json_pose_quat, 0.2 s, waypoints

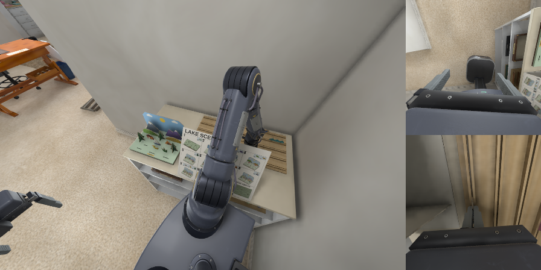R 20 -556 867, 0 0 -100, 22 -98 0, 2. L 420 149 1153, 0 0 -100, 0 -100 0, 110. Base. Head -58 52. Camera 11 -66 1589, 33 -52 -79, -85 -53 0
{"right": {"position": [0.020, -0.556, 0.867], "rotation": [0.001, -0.994, -0.110, -0.001], "gripper": 0.002}, "left": {"position": [0.420, 0.149, 1.153], "rotation": [0.001, -1.000, 0.000, 0.001], "gripper": 0.110}, "base": [0.000, 0.000, 0.000], "head": [-1.010, 0.901]}

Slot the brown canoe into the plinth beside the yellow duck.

{"right": {"position": [0.032, -0.556, 0.892], "rotation": [0.002, -0.994, -0.109, -0.001], "gripper": 0.000}}
